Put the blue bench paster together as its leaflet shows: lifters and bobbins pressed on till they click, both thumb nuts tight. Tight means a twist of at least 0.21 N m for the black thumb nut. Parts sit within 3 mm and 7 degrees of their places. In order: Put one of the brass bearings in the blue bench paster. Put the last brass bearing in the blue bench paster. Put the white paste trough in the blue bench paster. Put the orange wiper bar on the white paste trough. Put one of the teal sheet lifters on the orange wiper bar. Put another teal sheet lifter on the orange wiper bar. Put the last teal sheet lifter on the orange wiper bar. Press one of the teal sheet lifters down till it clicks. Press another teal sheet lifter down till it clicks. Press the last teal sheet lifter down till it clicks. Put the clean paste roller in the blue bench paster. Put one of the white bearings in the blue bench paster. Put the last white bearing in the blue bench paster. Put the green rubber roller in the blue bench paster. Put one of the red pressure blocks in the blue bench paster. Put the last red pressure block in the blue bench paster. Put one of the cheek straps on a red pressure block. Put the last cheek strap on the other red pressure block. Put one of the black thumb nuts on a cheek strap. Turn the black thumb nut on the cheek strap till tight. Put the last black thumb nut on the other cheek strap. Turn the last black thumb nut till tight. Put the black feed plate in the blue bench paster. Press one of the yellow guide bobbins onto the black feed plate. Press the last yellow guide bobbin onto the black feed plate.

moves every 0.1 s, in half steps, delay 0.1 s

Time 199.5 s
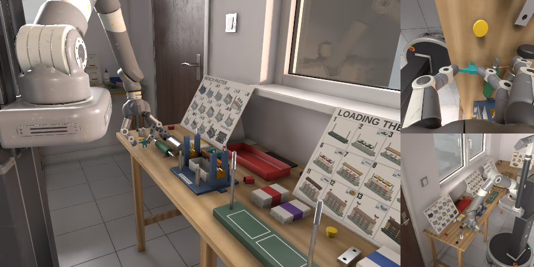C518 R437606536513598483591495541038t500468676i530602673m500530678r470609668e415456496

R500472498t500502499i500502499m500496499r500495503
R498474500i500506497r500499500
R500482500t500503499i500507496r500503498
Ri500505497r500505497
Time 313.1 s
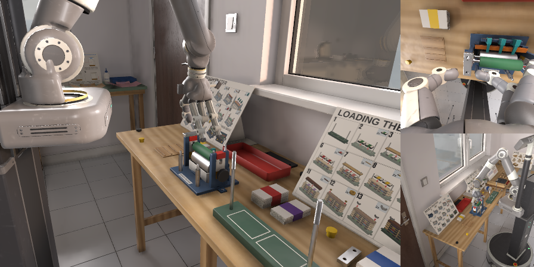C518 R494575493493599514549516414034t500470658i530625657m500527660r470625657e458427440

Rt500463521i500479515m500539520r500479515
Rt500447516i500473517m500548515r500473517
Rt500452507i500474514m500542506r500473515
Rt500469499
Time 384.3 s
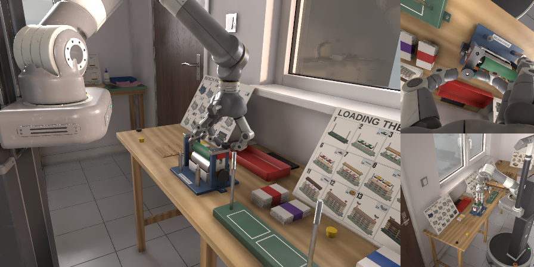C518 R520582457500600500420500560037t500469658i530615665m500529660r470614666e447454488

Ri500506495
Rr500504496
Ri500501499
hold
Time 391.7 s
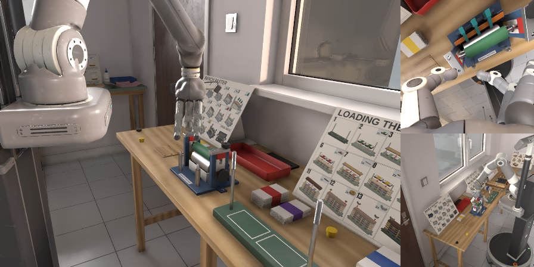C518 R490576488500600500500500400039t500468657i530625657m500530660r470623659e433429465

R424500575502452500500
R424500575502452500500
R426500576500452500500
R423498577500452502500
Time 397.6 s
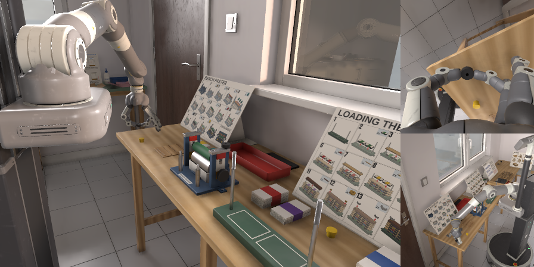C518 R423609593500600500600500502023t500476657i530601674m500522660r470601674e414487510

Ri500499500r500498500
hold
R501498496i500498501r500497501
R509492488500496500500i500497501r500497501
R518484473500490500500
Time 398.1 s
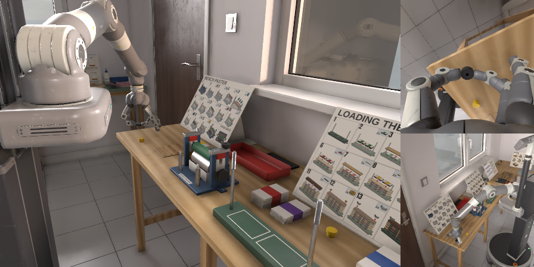C518 R423608593499600500600501502023t500476658i530599675m500522660r470597675e414486510

R535476453500482500500
R551472436500476500500i500499500m500492496
R558472425500472500500t500506497m500490495
R561472419500470500500t500507497m500488495
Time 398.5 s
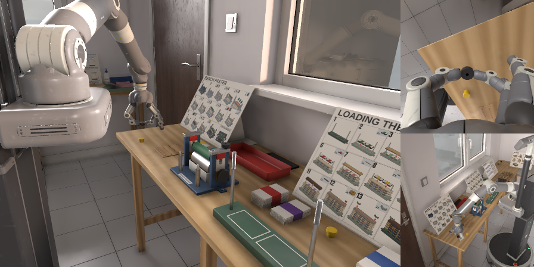C518 R431604583500600500599500515023t500476658i530595676m500522660r470595676e418474506

R562472417500470500500t500508496m500487494
R561472419498470500500t500509496m500485493
R563472420498470500500t500510495m500484492
R563474420498470500500
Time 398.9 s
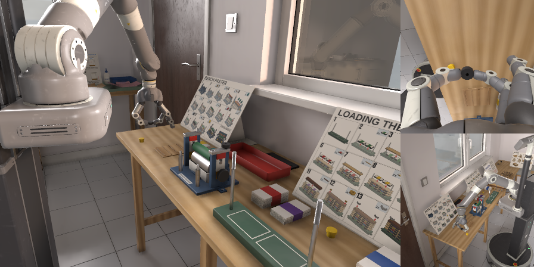C518 R445598565500600501593500538021t500476657i530595676m500521659r470595676e428458497

R563474420498470500500t500510496
R561472419500472500500
R561472419500472500500
R561472419498470500500
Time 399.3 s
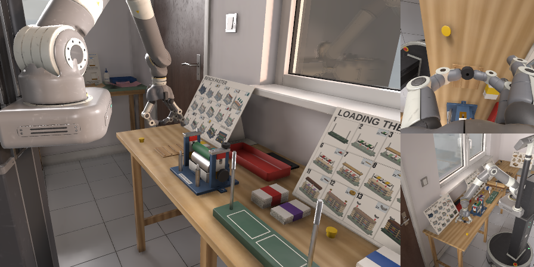C518 R459592547500600502581499559021t500477657i530595676m500521659r470595676e439447485

R563474420498470500500
R563474420498470500500
R563472420500470500500
R561472419500470500500
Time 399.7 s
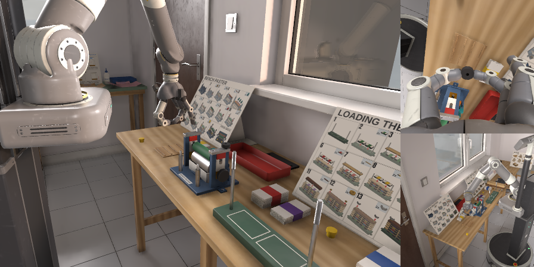C518 R473586529500600502565498576021t500477657i530595676m500521659r470595676e448438472

R561474419498470500500
R561474419498472500500
R558476425500472500500
R555478428500474500500
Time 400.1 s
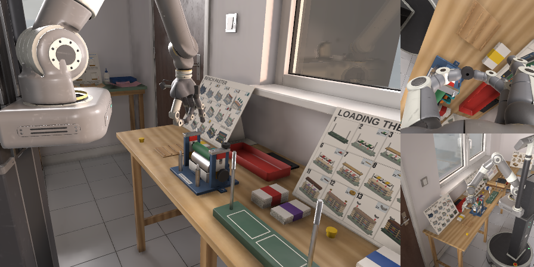C518 R486580511500600502545498589021t500477657i530595676m500521659r470595676e454432458

R547484439498478500500
R537490455498482500500
R523500472500490500500
R511510486500496500500
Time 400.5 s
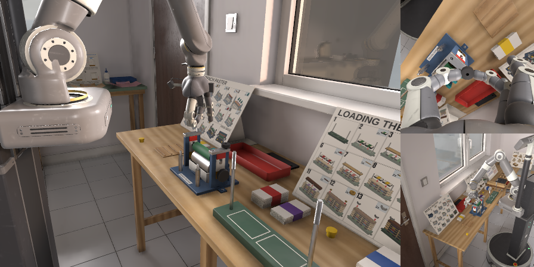C518 R497576498500600503528497596021t500477657i530595676m500521659r470595676e458429448

Rt500508497i500499501m500486494
R500504500t500505498i500498501m500491496r500499501
Rt500504499i500499501m500493498
hold
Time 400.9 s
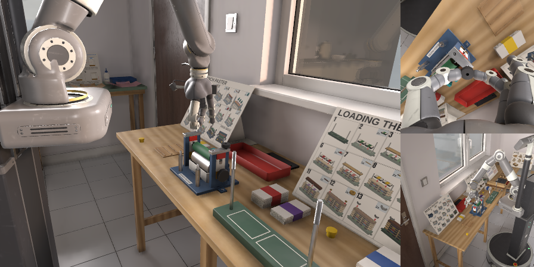C518 R498577496500600503526497596021t500477657i530594676m500521659r470595676e460430447

Rm500492497
hold
hold
R502504500501500496500
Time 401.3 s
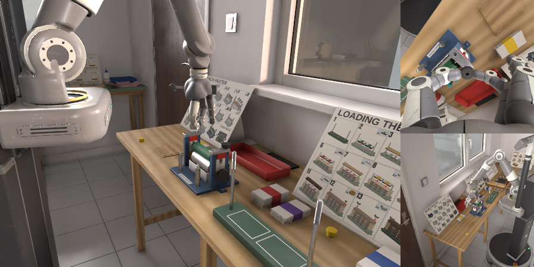C518 R498577496500600503526497596022t500476658i530594677m500522660r470594677e460430448

R502510500502500492500
R500512500
R500512500
R500512500
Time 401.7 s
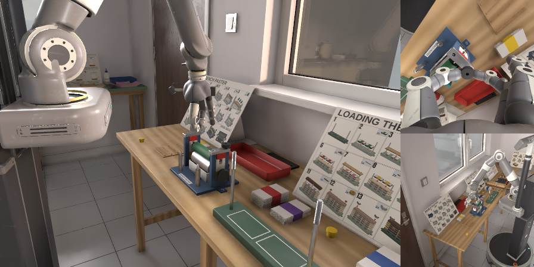C518 R499579496504600503526496596022t500476658i530594677m500522660r470594677e459430449

R500512500
hold
hold
R500502500500514500500t500506498i500501499m500490495r500501499
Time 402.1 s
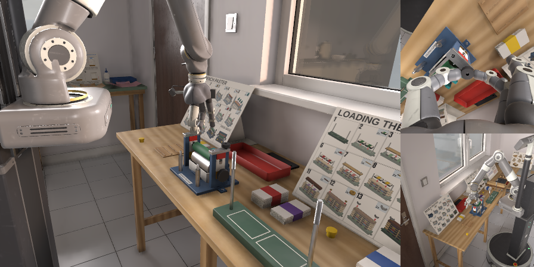C518 R499581496504600503526496596022t500476657i530594677m500522660r470594677e460431450

R500502500500524500500t500503499i500499500m500494497r500500499
R500500500500518500500t500501500i500499500m500498500r500500501
Rt500499500i500500501m500501500r500500501
Rt500498500i500501500m500502500
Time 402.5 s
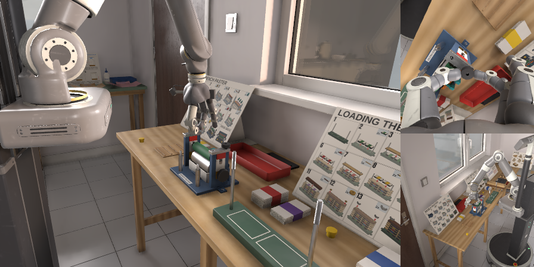C518 R498581496504600503538496593023t500476658i530593677m500522660r470595677e459431451

R500502500t500497500m500503500r500499500
R498502502497500505500t500495501m500504500
R497502503494500509500t500501500i500531480m500496500r500531480
Rt500501500
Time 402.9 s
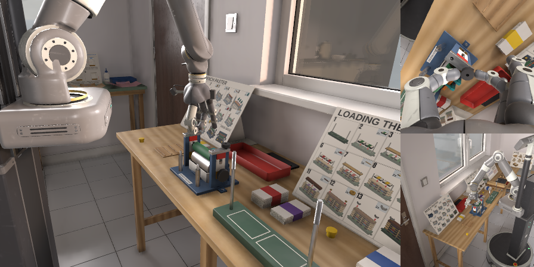C518 R498582496501600501538499593029t500472658i530601674m500525660r470600674e460432452

R498500500498500502500
Rm500499500
Rt500503499i500502498m500495498r500502498
Rt500506498i500497502m500491496r500497502
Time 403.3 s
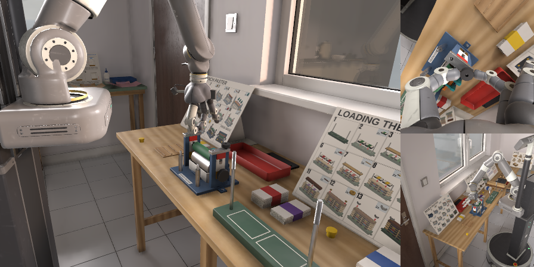C518 R498582496500600500538500592025t500474658i530623659m500522661r470623659e461432452

Rt500508497i500493506m500488494r500493506
R500500500500506500500i500492507r500492506
R500500500500542500500t500507497i500493505m500488494r500494505
R498498500500578500500i500494504r500495504
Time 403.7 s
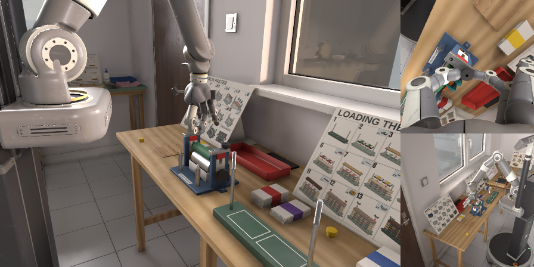C518 R498582496500600500551501586022t500475657i530613667m500521660r470613667e460433453

R498498502500594500500i500494504r500493504
R500500502500596500500i500494504r500496503
R500498500500596500500e471500528
R500498502500596500500
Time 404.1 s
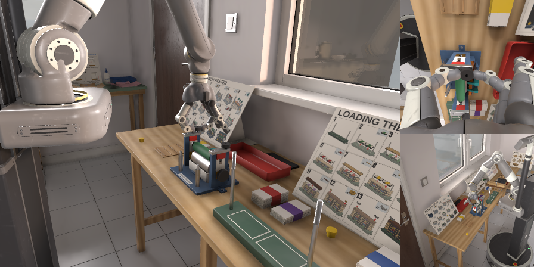C518 R498582496499600500592501538022t500475657i530607671m500521660r470605672e457432457

R500500502498594498500
R500498502498594498500
R500498502500596500500
R500498502500596500500
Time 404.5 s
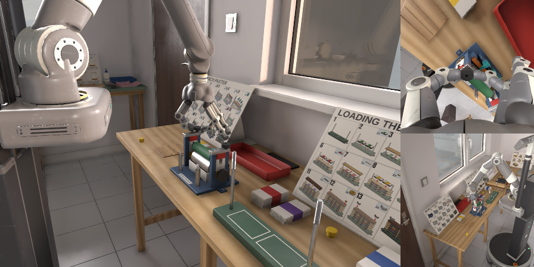C518 R498582496499600500590501456022t500476657i530605672m500521660r470608671e449433464

R502498502498596500500
R502498502498596500500
R502498502498594498500
R502498502500594498500
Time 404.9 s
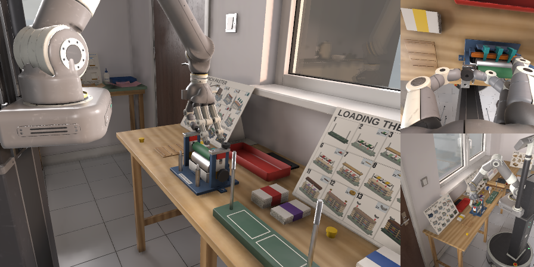C518 R498582496499600500545500411021t500476657i530605672m500521660r470608671e445434469

R500498502500596498500
R500500502498596500500
R502498502498594500500
R502498500500588500500t500504498i500499500m500491496
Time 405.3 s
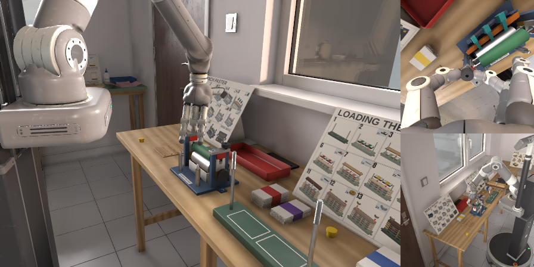C518 R498582496499600500472499404021t500476657i530605672m500521660r470608671e438437475

R502498500500554500500t500501500i500499500m500497499
R502498500498510500500t500499500i500501500m500501500
R502500500500458500500t500498500m500502500
R500500500500416500500t500496500m500502499
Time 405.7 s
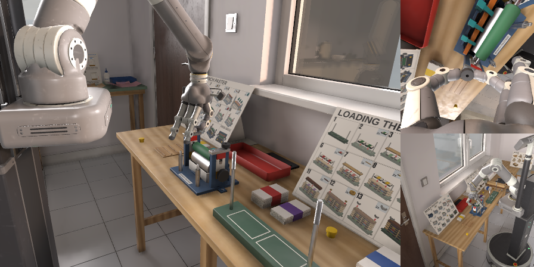C518 R498582496499600499448499415024t500476658i530605672m500523661r470608671e434439479

R500500500500400500500t500495500m500503499
R500500500502398500500t500492501i500508494m500506499r500508494
R500500500502398500500t500496500i500512491m500505500r500507495
R500498498500398500500i500511492r500513490
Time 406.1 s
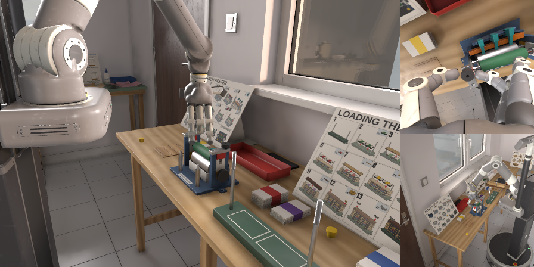C518 R498582496500600500522500402034t500470658i530608670m500527660r470610669e441436472

R498498500500400500500i500512491
R500500500500400502500i500509493r500506495
R500500498500398502500r500505495
R500500500502400502500i500503497r500504496
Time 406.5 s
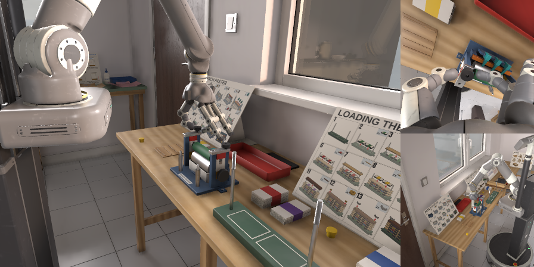C518 R498582496500600499585500447037t500469657i530623659m500529660r470620661e447434466

R500500500502400500500r500505496
R500500500502400500500i500502498
R500498500500400502500i500504496
R500498498500398500500
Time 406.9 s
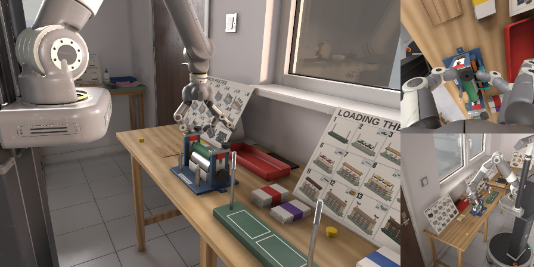C518 R498582496500600500597500524037t500469657i530621660m500529660r470625657e453432460

R500500498500400500500
R500500500500400502500i500505496
R500500500500400502500
R500500500502400500500i500503497
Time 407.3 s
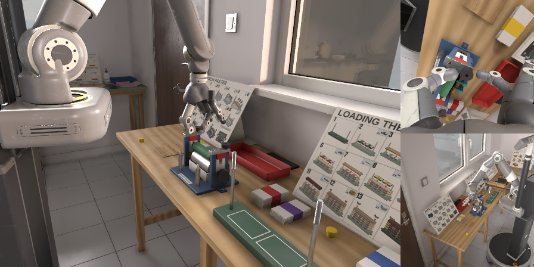C518 R498582496500600499551501586037t500469657i530624658m500529660r470625657e459432454

R500500500502400500500
R500500498500398502500
R500500498500398502500
R500500500502400500500
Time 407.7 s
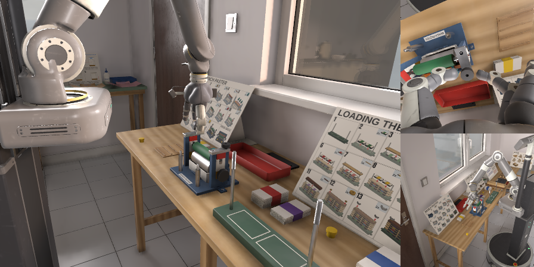C518 R498582496499600499473500596037t500469657i530625656m500529660r470625657e464433448

R500500500502400500500
R500500500500408500500t500504500m500496500
R500500500500444500500t500512500m500488500
R500500500
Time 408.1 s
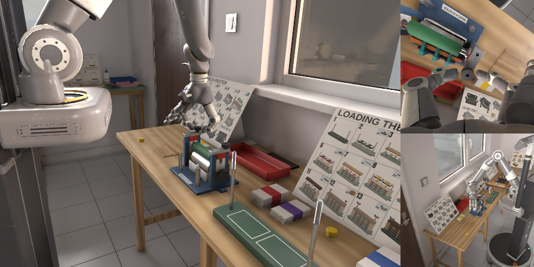C518 R498582496499600500415500553030t500472657i530625656m500525660r470625657e470435442

Rt500499500i500499501m500499499
Rt500499499i500496504m500497497r500498502
Rt500502497i500493506m500493495r500494505
Rt500505497i500493506m500490495r500492507
